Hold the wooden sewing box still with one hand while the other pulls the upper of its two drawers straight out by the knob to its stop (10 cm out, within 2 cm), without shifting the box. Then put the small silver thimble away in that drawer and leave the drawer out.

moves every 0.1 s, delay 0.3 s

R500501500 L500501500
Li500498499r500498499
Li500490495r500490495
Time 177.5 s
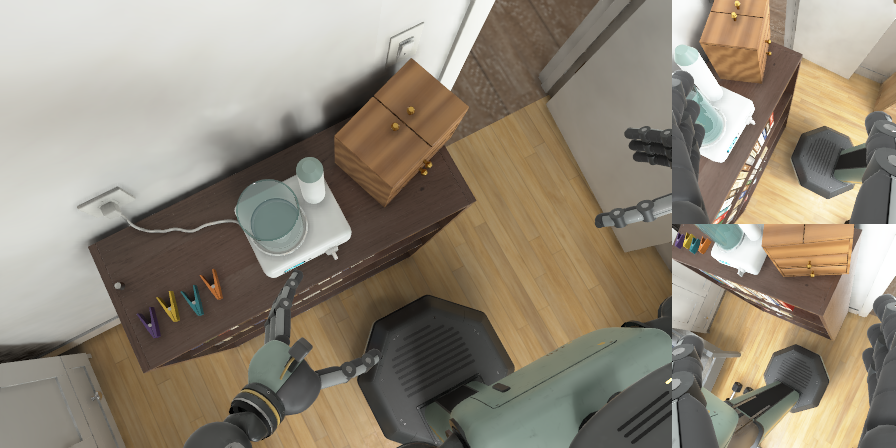C580 R603686299435574517552527581126t500425645i523574647m500574647r477574647e715675273 L499688249550561561577501436126t500576645i523426647m500426647r477426647e494657126

Li500486493r500486493
Li500480489r500480489
Li500485491r500485491
Li500487491r500487491
Li500491493r500491493
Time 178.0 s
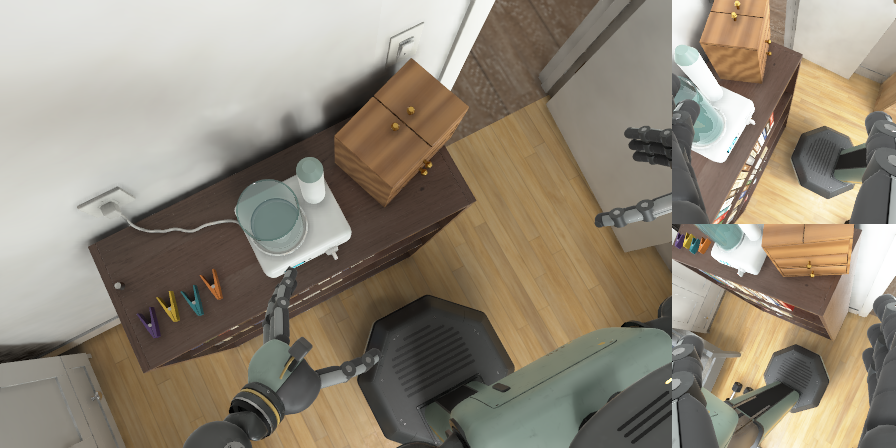C580 R603686299435574517552527581126t500425645i523574647m500574647r477574647e715675273 L499688249550561561577501436126t500576645i523412640m500426647r477412640e494657127

hold
hold
Le494507499
Le486516498
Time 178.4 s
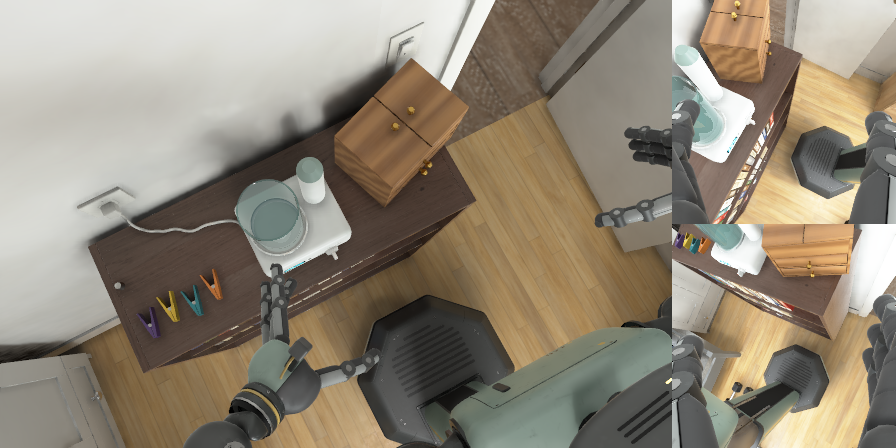C580 R603686299435574517552527581126t500425645i523574647m500574647r477574647e715675273 L499688249550561561577501436126t500576645i523399630m500426647r477399630e494657127

R500501499 Le481522498
L499501499e479523500
Le479522502
Le479522504
Le478523506
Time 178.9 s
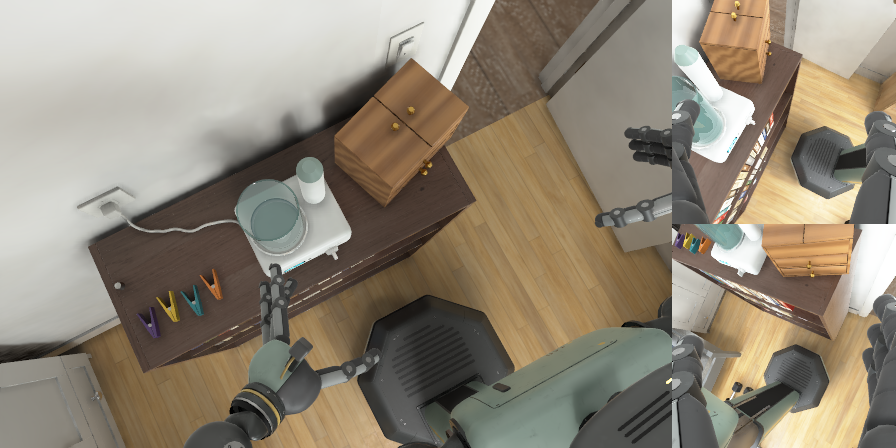C580 R603686299435574517552527581126t500425645i523574647m500574647r477574647e715675273 L499688249550561561577501436126t500576645i523398630m500426647r477398630e486666126

Le479522508
Le479521509
Le479521511
L500500499e479521513
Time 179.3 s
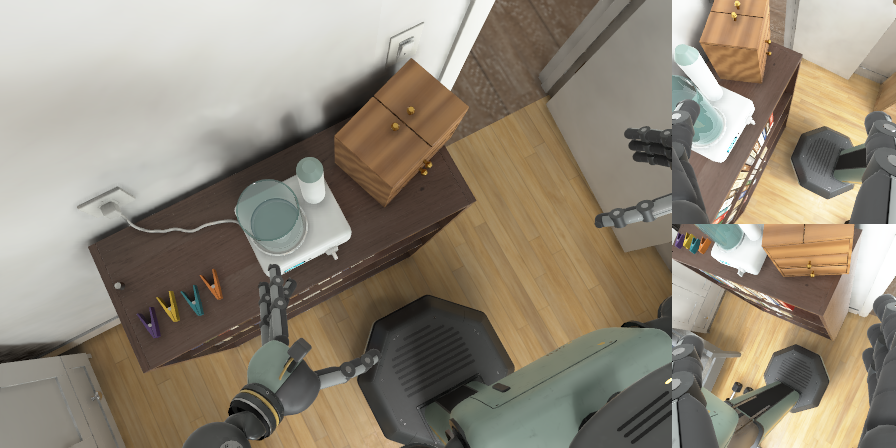C580 R603686299435574517552527581126t500425645i523574647m500574647r477574647e715675273 L499688249551561561577500436126t500576645i523398630m500426647r477398630e479673128

Le481519514
L500501500e481518515
L500502500500499501500e483517516
Le484517515
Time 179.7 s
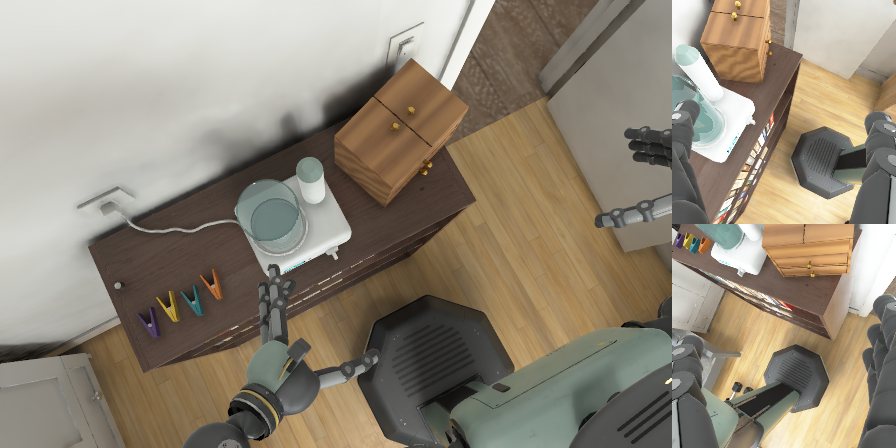C580 R603686299435574517552527581126t500425645i523574647m500574647r477574647e715675273 L499688249551561561577500436126t500576645i523398630m500426647r477398630e470683132

L500501499500500500500e486515515
Le488512514
Le489510513
Le491508511
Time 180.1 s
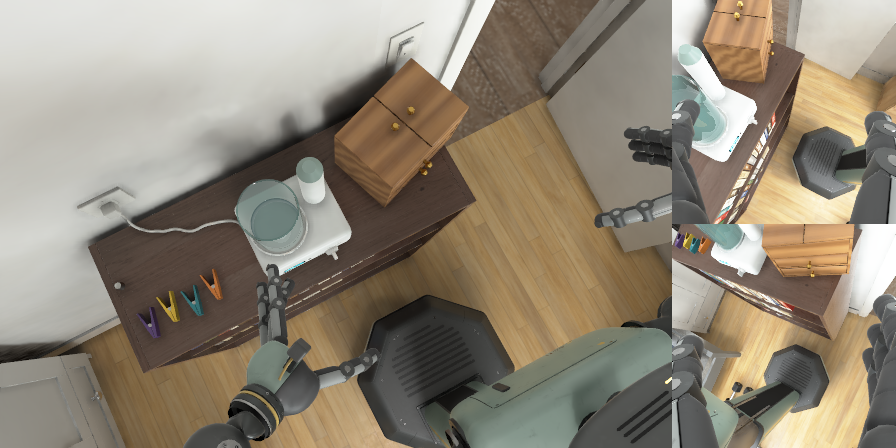C580 R603686299435574517552527581126t500425645i523574647m500574647r477574647e715675273 L499688249550561562577501437126t500576645i523398630m500426647r477398630e463690139

Le494505509
Le495504508
Le495504507
Le495504506
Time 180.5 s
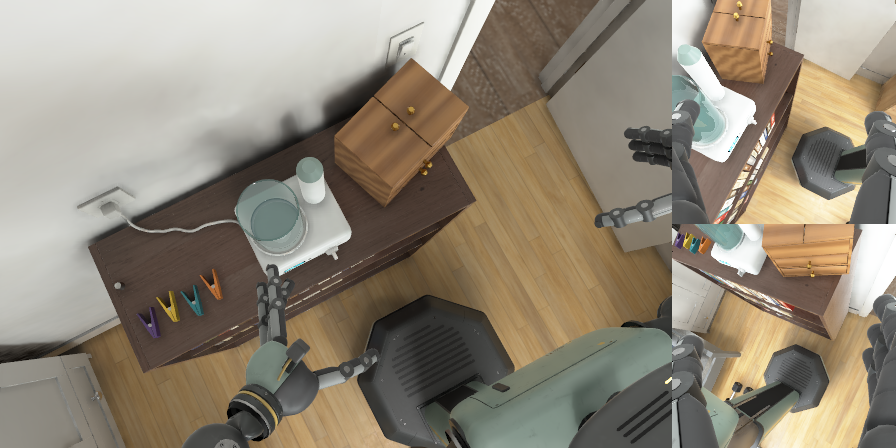C580 R603686299435574517552527581126t500425645i523574647m500574647r477574647e715675273 L499688249550561561577501436126t500576645i523398630m500426647r477398630e459695144

hold
Le496502504
hold
Le497502504
